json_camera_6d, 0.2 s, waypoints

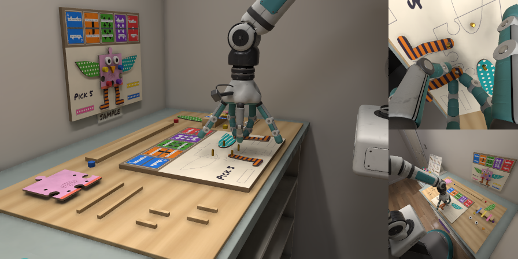R 123 15 950, -1 97 26, 19 -25 95, 18, tips 0 -18 147, 101 -33 139, 11 14 147, -9 13 147, -98 -32 141. Base. Camera 336, 0 -96 -27
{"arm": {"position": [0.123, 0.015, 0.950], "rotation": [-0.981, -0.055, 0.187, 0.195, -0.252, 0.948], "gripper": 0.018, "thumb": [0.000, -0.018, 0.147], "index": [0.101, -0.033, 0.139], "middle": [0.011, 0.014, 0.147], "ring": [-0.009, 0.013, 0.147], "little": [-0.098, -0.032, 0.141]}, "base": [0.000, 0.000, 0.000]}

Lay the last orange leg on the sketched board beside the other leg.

{"arm": {"position": [0.129, 0.024, 0.966], "rotation": [-0.969, -0.062, 0.238, 0.246, -0.259, 0.934], "gripper": 0.003, "thumb": [0.000, -0.012, 0.144], "index": [0.104, -0.034, 0.137], "middle": [0.010, 0.010, 0.145], "ring": [-0.007, 0.010, 0.145], "little": [-0.098, -0.032, 0.141]}, "base": [0.000, 0.000, 0.000]}
